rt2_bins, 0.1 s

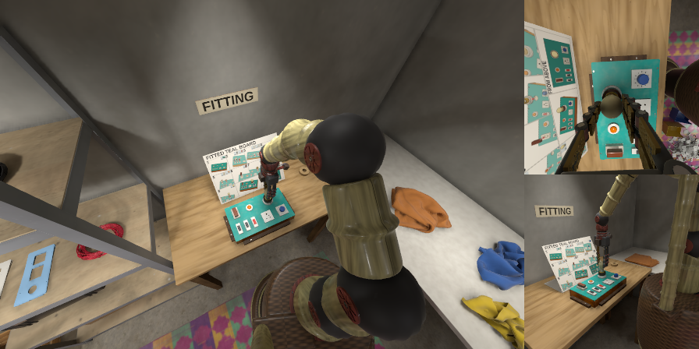R 506 118 146, 0 0 -100, -94 -34 0, 43. Base. Camera 47 186 914, 59 -5 -80, -8 -100 0

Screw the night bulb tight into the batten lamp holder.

0 128 128 127 128 128 128 182 128 128 128
